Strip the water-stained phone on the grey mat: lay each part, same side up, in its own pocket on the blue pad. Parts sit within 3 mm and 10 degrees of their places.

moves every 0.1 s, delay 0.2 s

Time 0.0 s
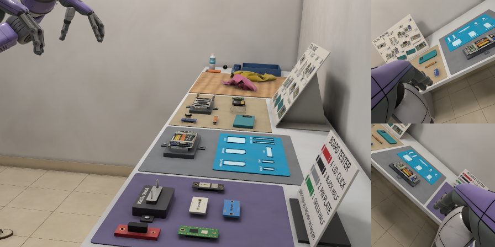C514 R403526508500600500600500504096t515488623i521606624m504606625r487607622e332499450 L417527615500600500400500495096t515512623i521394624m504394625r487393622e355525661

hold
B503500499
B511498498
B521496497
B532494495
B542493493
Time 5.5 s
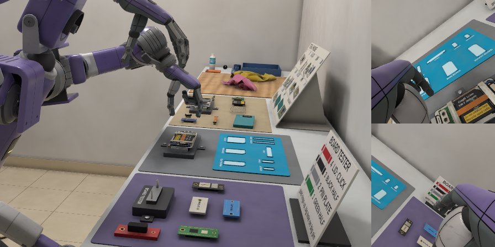C514 R484526481500600500600500494096t515488623i521606624m504606625r487607622e408499432 L502574565501600500401501512039t515491625i515416626m506456575r490460566e458542640

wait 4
L500504498
L500510497
L501517495499501500500
L501521494e502506498
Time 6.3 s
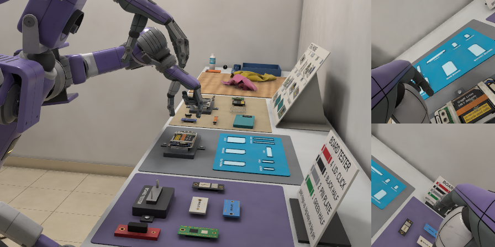C514 R484526481500600500600500494096t515488623i521606624m504606625r487607622e408499432 L502575565501600500401501512039t515491625i515416626m506456575r490460566e458543640

L501522494
L500519496500501499500
L500515498
L500510500
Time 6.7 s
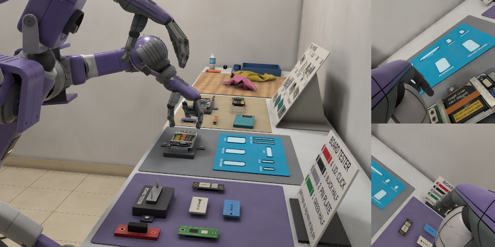C514 R484526481500600500600500494096t515488623i521606624m504606625r487607622e407499432 L503583562502600499401502513039t515491625i515416626m506456575r490460566e459546639

L500507500
L500504500
L500503500
hold
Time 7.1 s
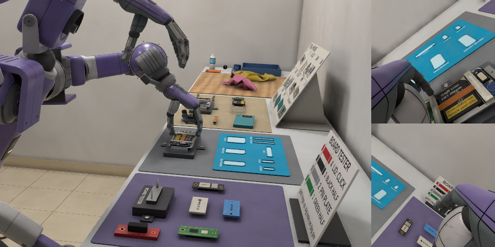C514 R484526481500600500600500494096t515488623i521606624m504606625r487607622e408499432 L503587562502600499401502514039t515491625i515416626m506456575r490460566e459548639

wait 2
Lt500499500i500504500
hold
Li500504500
Lt500494500i500505500
Lt500491500i500507500m500500498r500500498
Lm500500497
Lr500500497
Lt501491499i501508499m500500498
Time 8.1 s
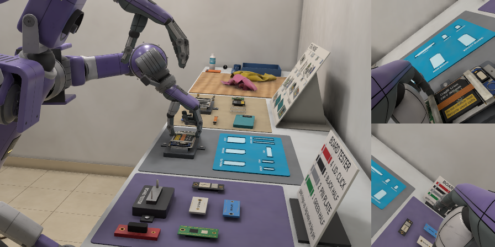C514 R484526481500600500600500494096t515488623i521606624m504606625r487607622e408499432 L503588562502600499401502514038t515490625i515418626m506456574r490460565e459548639

Lt501490499i501510499m500500498r500499498
Lt501489499i501511499m500500498
Lt500487499i501513499m500500498r500499498
Lt500486499i501514499
Lt501484498i501515498m500500499
L500500500t501483498i501517498m500500499r500500499
hold
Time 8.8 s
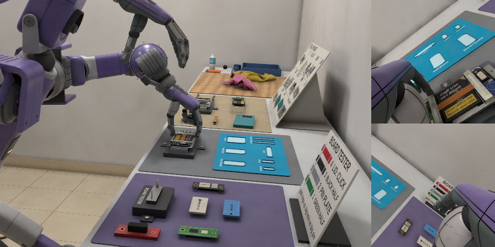C514 R484526481500600500600500494096t515488623i521606624m504606625r487607622e408499432 L503588562502600499401502514035t515488624i515419626m506456568r490459560e459548639

Lt501481498i502519497m500500498r500500499
Lt501480497i502520497r500500499
Lt501479497i502521497
Lt501477496i502522496r500500499
Lt501476496i502524496m500500499
hold
Lt502474496i503526495r500499499
hold
Lt502472495i503528494m500499499r500499499
Lt502471494i502529493r500500499
Lt502470494i502530493m500499498
Lt502469493i503531492r500500499
Lt503468492i504532492
Lt503466492i504533492r500499499
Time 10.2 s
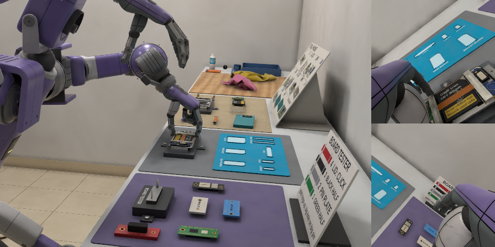C514 R484526481500600500600500494096t515488623i521606624m504606625r487607622e407499432 L503588562502600499401502514035t515487624i515420625m506455564r490458557e459548639

Li504534491m500500499
Lt503465491i504535490
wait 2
L500499500
L500498500
L500497500
L500495500
L500494500
L500495501
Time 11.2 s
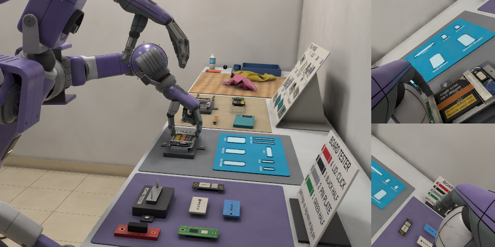C514 R484526481500600500600500494096t515488623i521606624m504606625r487607622e408499432 L503587562502600499401502514035t515487624i514420625m506455563r490457557e459548639

L500497500
L500497500t501465491i506535491m500500499r500500499
L500495500
L501492500
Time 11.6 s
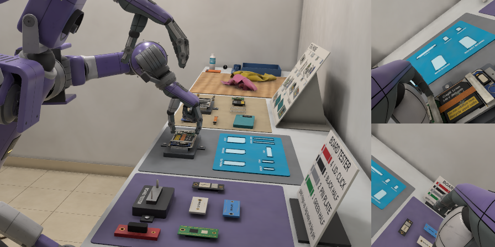C514 R484526481500600500600500494096t515488623i521606624m504606625r487607622e408499432 L503585562502600499401502514035t516487624i513420625m506455563r490457557e459547639

L504489501
L510487503
L523489507
L537493511e501497499
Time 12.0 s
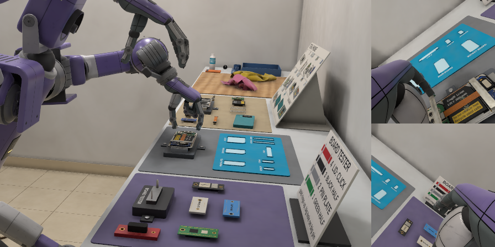C514 R484526481500600500600500494096t515488623i521606624m504606625r487607622e408499432 L505581563502600499401502514034t514487624i516420625m506455562r490457556e459545639

L547498514
L552500516
L552503516
L553504516
